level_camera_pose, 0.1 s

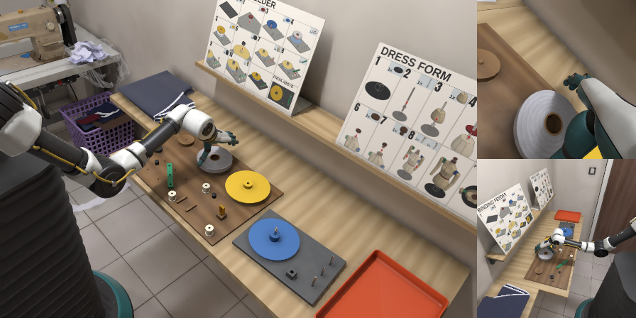R -20 869 1007, 0 100 -1, 57 1 82, 96, tips 15 -33 110, 21 126 111, 4 126 112, -12 127 108, -30 122 87. Base. Camera 919, 5 66 75, 100 -8 0
R495717502500600499557501582096t500500500i500500500m500500500r500500500l500500500 B500500500

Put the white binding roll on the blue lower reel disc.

R495718502500600500557500582096t500500501i500499500m500500499
